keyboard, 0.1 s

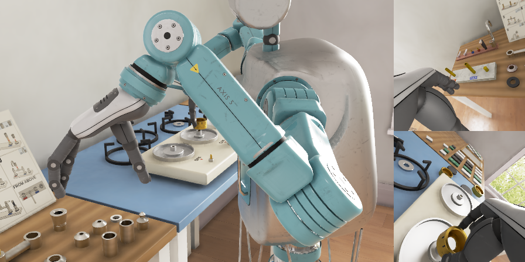R 3 519 1611, 0 100 0, 62 0 79, 28, tips 15 17 124, 15 75 125, 6 45 63. L -137 286 619, 0 100 0, 97 0 24, 96, tips 15 12 123, 21 -106 124, 4 -106 125. Base. Camera 628, -1 33 95, 100 2 0

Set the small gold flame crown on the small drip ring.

R> x15
